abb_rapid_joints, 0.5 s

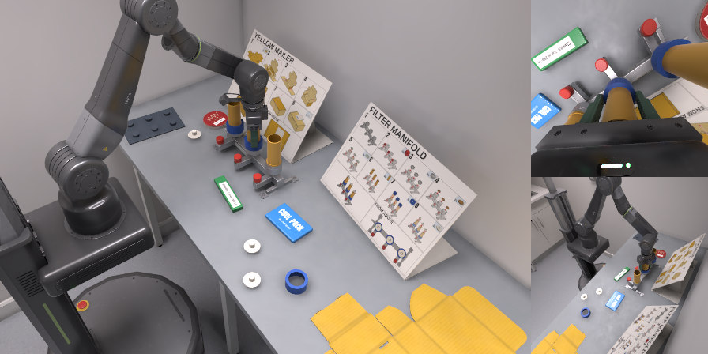R joints -7 46 82 0 51 -142, 593 1 114, 0 0 -100, 51 86 0, 58. Torso joints 490. Base. Camera -38 -951 1087, 41 57 -71, 82 -58 0
MoveAbsJ [-7.3,46.5,82.3,-0.3,51.0,-142.2], vmax, fine, tool0;
g_MoveTo 57.8;
Set_torso [489.7];
Set_base [0.0,0.0,0.0];

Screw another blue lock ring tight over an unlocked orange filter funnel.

MoveAbsJ [-7.3,46.7,82.1,-0.2,51.4,-78.2], vmax, fine, tool0;
g_MoveTo 54.9;
Set_base [-0.1,-0.1,0.0];
